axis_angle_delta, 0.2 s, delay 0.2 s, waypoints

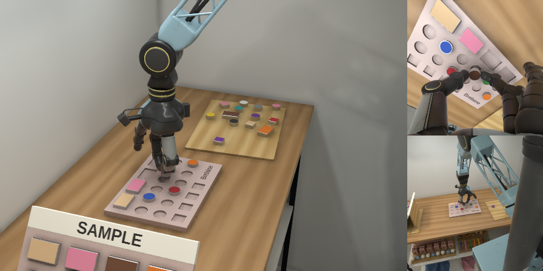R 758 71 56, 0 -1 -100, 46 -89 1, 24, tips 0 -25 175, 30 108 169, 0 22 178, -30 108 169. Camera 583 1146 694, 7 -89 -46, -100 -9 3

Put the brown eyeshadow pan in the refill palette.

position: 0.9 4.2 -0.1; rotation: 0.68 0.20 0.71 0.7; gripper: 1.0; thumb: 0.0 0.3 -0.1; index: 0.0 0.0 0.0; middle: 0.0 -0.5 -0.1; ring: 0.0 0.0 -0.1
